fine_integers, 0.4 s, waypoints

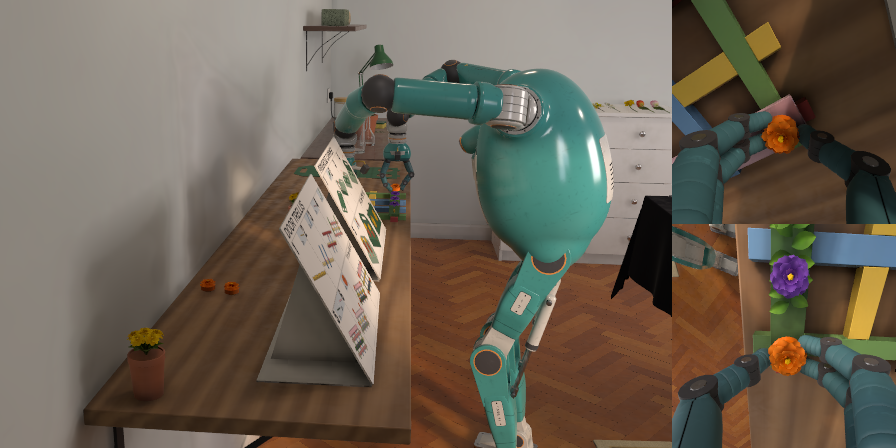R 436 -160 41, -1 -1 -100, 94 35 -1, 21, tips 0 -19 144, 12 21 146, -12 19 146. L 510 143 41, 0 0 -100, 29 96 0, 21, tips 0 19 144, 12 -19 145, -12 -20 146. Base. Camera -226 2183 582, 34 -90 -27, -94 -35 1
43602,-15955,4100,-17870,-25794,141,2144,0,-1850,14404,1151,2064,14560,-1152,1944,14555,51001,14259,4060,-4580,-31073,-37,2125,0,1894,14391,1151,-1873,14529,-1152,-2010,14604,0,0,0

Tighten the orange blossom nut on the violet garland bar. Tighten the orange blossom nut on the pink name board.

43568,-15811,4030,-26612,-16589,14,680,0,628,13215,1151,-26,13764,-1151,-38,13767,51011,14157,4060,-16872,-26557,-154,696,0,201,13789,1151,-676,14129,-1151,-418,14094,7,24,1
